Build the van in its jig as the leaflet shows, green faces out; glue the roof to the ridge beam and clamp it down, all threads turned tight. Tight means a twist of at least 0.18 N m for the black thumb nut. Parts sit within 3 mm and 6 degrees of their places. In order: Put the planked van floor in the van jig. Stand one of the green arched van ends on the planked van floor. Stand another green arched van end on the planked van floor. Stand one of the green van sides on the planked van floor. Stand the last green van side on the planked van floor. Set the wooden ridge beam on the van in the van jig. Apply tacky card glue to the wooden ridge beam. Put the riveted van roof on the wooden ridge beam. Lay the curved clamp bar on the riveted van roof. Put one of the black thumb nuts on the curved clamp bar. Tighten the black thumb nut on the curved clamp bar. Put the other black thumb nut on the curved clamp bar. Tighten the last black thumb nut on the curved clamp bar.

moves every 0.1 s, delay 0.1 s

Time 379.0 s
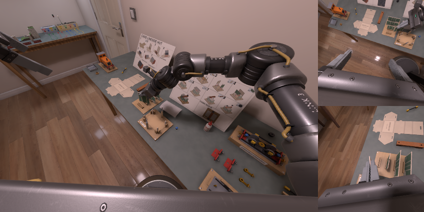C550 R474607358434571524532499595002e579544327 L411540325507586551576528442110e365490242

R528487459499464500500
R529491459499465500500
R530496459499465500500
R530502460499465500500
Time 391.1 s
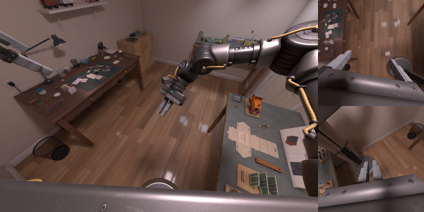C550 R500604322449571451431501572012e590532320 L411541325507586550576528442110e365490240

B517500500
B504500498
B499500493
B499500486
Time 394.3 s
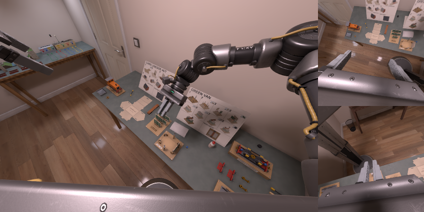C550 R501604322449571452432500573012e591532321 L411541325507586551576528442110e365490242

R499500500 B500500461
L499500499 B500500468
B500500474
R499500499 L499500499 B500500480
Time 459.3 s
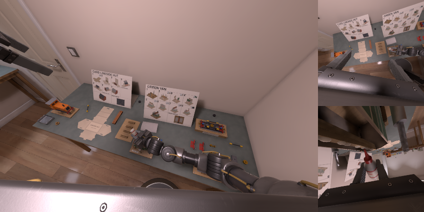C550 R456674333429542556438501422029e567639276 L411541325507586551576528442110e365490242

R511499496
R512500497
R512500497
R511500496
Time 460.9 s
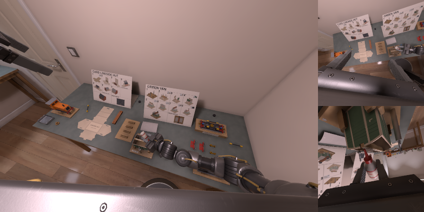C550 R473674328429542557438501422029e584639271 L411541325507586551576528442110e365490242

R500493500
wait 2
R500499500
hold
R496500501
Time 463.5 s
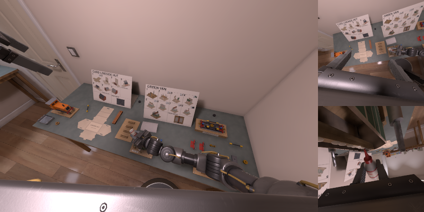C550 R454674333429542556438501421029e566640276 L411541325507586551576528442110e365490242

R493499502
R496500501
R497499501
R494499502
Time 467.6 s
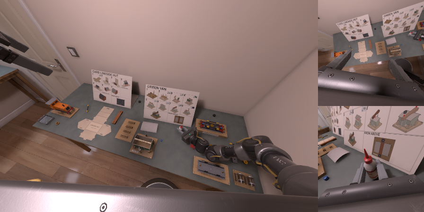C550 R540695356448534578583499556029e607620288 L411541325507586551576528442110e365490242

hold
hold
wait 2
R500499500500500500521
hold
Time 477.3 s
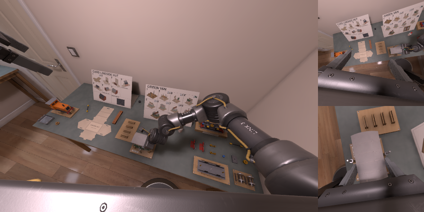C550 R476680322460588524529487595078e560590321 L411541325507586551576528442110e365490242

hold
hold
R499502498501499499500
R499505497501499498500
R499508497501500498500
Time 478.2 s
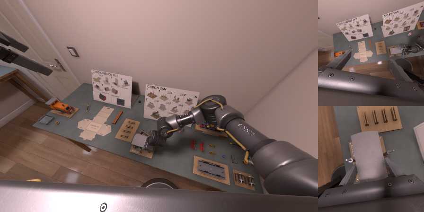C550 R476683321461589525528485595078e558592320 L411541325507586551576528442110e365490242

R501505501
R500504501
R500503500
R500503500
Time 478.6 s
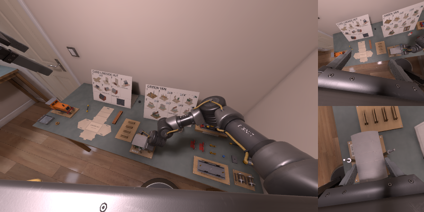C550 R476685321461589525528485595078e558593320 L411541325507586551576528442110e365490242

R500503499
R500503499499500500509
hold
hold
hold
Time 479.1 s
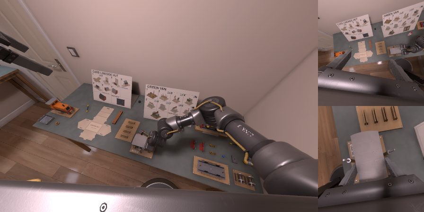C550 R476685322461588526528485595079e557593320 L411541325507586551576528442110e365490242

R501502500499500500509
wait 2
R500502499
L500501501
L498503502500500499500
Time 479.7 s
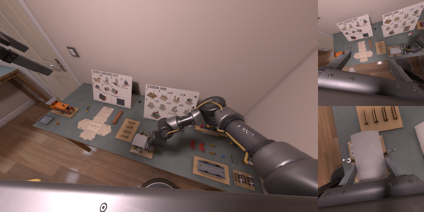C550 R476686322461588526528485595080e558593320 L411541325507586551576528442110e365490242

L496505504e496503498
L493507505501501498500e495505496
L492509507502501497500e494507495
L491511507502501496500e492509496
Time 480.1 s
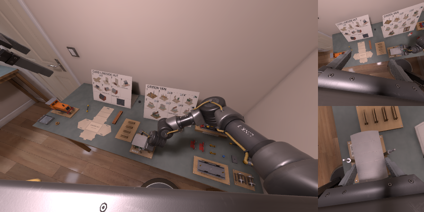C550 R476686321461588526528485595080e558593320 L409543326510585552577527442110e364491242

L489513508502500496500e491510496
L488516509502500495500e490512496
L487519511502501494500e489515496
L486521511503501494500e488517495
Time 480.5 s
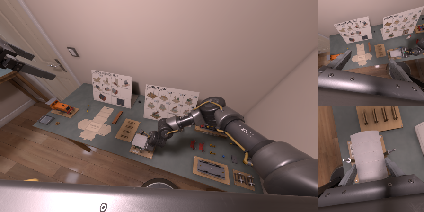C550 R476686321461588526528485595080e558594320 L404549330515583554578523442110e360496240

L486524511503500493500e487518495
L486526511504499492500e487520495
L485529511504499492500e486522495
L485532510505499492500e486524495
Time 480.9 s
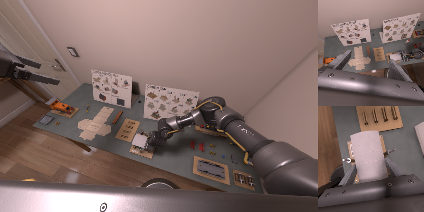C550 R476686321461588526528485595080e558593320 L399559335524578558580518443110e355503238

L486534510505498492500e486525495
L487536509505498492500e486526496
L488538508505497491500e487528497
L489540507505496491500e487528497
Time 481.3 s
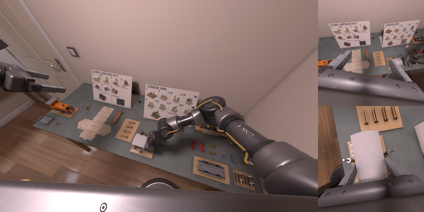C550 R476686321461589526528485595080e558593320 L393573339531571563583512445110e349513237

L490542505505495492500e488529498
L491543503504495492500e489530499
L493545501503494493500e491529502
L495547499503493493500e492529502
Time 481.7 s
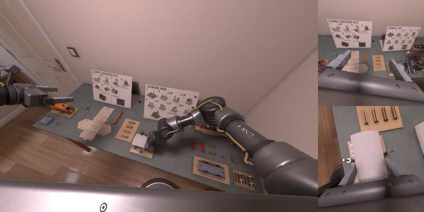C550 R476686321461589526528485595080e558593320 L389591340535563570587505451110e344525236

L496548497503492494500e493530504
L497547495502492495500e493531502
L498547492500492496500e495529505
L500547489499493497500e496527505
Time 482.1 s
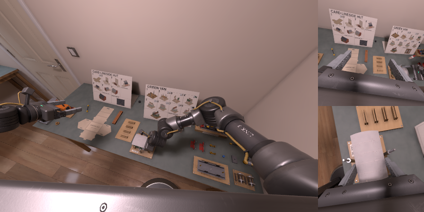C550 R476686321461589526528485595080e558593320 L387610339532557575592499461110e341537237

L501546487499493498500e497525506
L501545486498493498500e498524508
L501543484497493499500e498523507
L502540482497493500500e499521508
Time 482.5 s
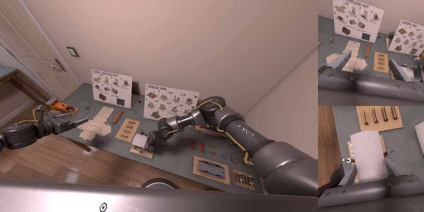C550 R476686321461589526528485595080e558593320 L387629334527558577595495470110e340548240

L502538481496493501500e500520509
Re497498501 L502536480495494502500e500518508
L501532481496495502500
L501529481496496502500
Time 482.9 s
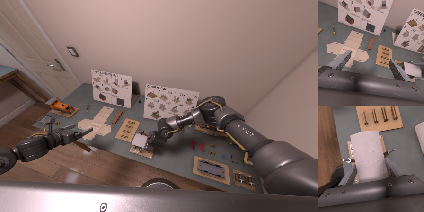C550 R476685321461588526528485595080e557593320 L388644326519562576598496479110e340556243

L500527481495496502500
L500523482496497503500
L499519484496498503500
L500516486497498502500
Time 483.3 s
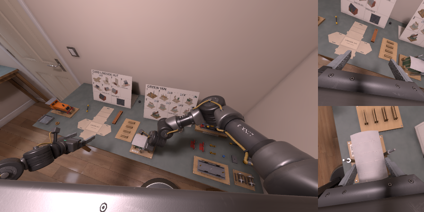C550 R476685321461589526528485595080e557592320 L388654319513567573599498484110e340561246

L500512489497498502500
L499510490
L499507493498499501500
L500504496e500502503
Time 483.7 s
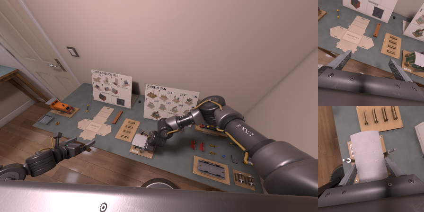C550 R476685321461589526528485595080e557592320 L388659314510570571599500487110e340564247

Le499500505
hold
L500500500
hold
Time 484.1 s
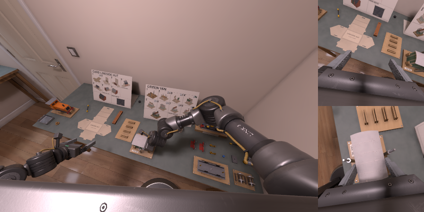C550 R476686321461588526528485595080e557593320 L388660314509570570599500487110e340565248

hold
R501502500499500500514
hold
hold
hold
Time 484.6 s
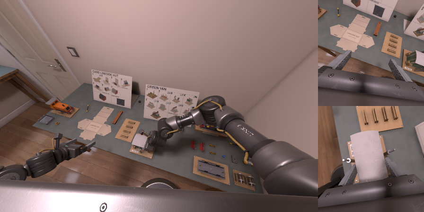C550 R476686322461589525528485595080e557593320 L388660313509571570599500487110e340565248

hold
hold
R500496499 L501502505499500501460
R500489499 L504507516498501501460
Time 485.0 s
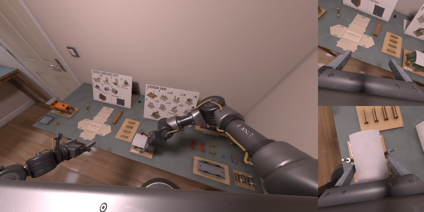C550 R476686321461589525528486595094e557593320 L388660313509571570599500487110e340564248

R501480502 L508513530497502500460
R504470507500502501500 L512519543496503500460
R509462514501505503500 L513522551494503501460
R518458525501510507500 L514523555494503502471
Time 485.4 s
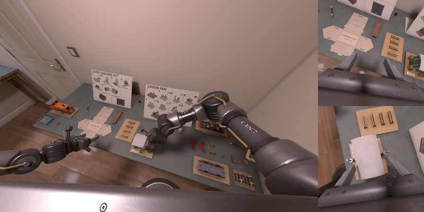C550 R477676323461588526530486594094e559588322 L391666327511574566599500484072e342569256

R527459535502514510500 L515523555494503502500
R532460540503516512500 L516523555494504502500
R533461541503517512500 L515523554493503502500e528515552
R532462542504518512500 L514523554494503501500e531514550
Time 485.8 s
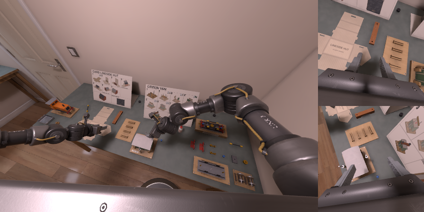C550 R488660337455581537550489586094e575579324 L397676350512579559598500479050e350577275

R532463543505518512500 L513523554494503501500e536514550
R533464544506518511500 L513524554494504502500
R534463545507517511500 L512521549495503502500
R535465544508517510500 L510516539496502502500
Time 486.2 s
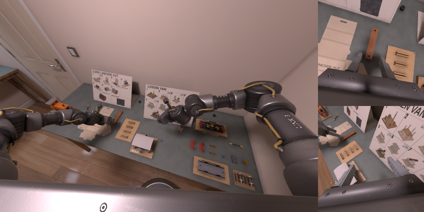C550 R501644355454571554571493570094e594574322 L403686372514585552597500474050e364583296

R536464544508518510500e530490490 L506511527497501502500
R536465543509518510500e525491490 L503506515
R533467540509517509500e521494491 L501503506
R527473533508514507500 L500501501500500500500
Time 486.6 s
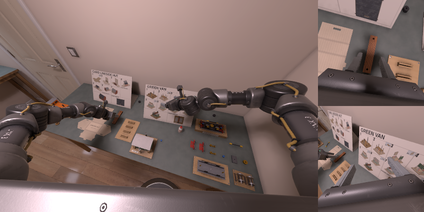C550 R516630373461557572587498549094e605570317 L404690382513587548596501473050e375587306

R520480524506510504500
R511490512503505502500
R503497504
hold
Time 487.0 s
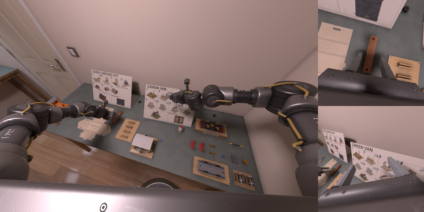C550 R523623381467550580592500539094e610569315 L405690382513587548596500473050e376588306

hold
hold
hold
L500510500500501500500
L499521499500501499500
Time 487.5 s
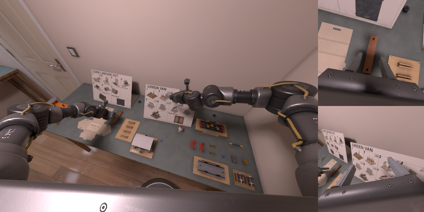C550 R523623381467550580592500539094e610569315 L405690382513587548596500473050e376588306

L500525499
L500521500
L500515500
L500509500500500500460
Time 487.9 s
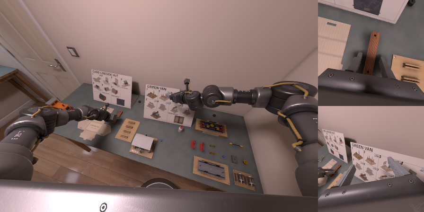C550 R523623381467550580592500539094e610569315 L404699382514587548596499472050e381594306

L500503500500500500460
L500501500500500500460
L501500499500500500460
L500500500500500500472
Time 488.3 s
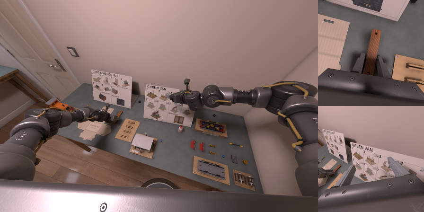C550 R523623381467550580592500539094e610569315 L404701382514587548596499472028e382596306

L500500500
hold
hold
L502492498
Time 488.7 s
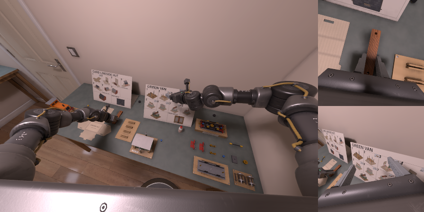C550 R523623381467550580592500539094e610569315 L404701382514587548596499472028e382596306

L505483494
L514475485
L525473473
L536473462
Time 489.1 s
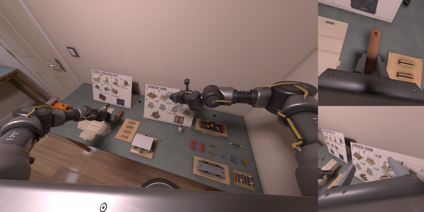C550 R523624381467550580592500539094e610569315 L410693376514587548596500472028e375589304

L541473457e484485493
L544475454
L544477453
L546478452
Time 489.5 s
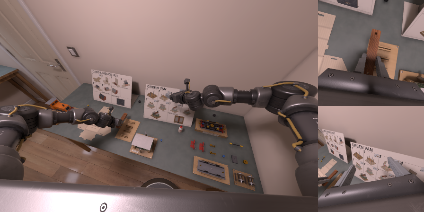C550 R523623381467550580592500539094e610569315 L425683360514586548596500472028e370585302

L545479453
L546481453
L546482452e524505519
L546485452
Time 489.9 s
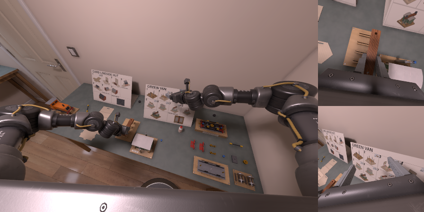C550 R523623381467550580592500539094e610569315 L444675341514586548596500472028e372586303

L545487454
L537494462
L527500473
L516503484
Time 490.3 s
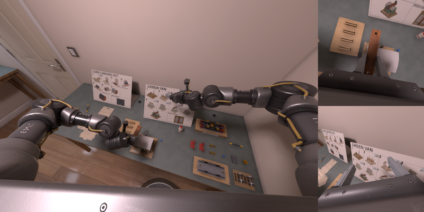C550 R523624381467550580592500539094e610569315 L459670324515586548596499472028e389590314

L508502492
hold
hold
hold
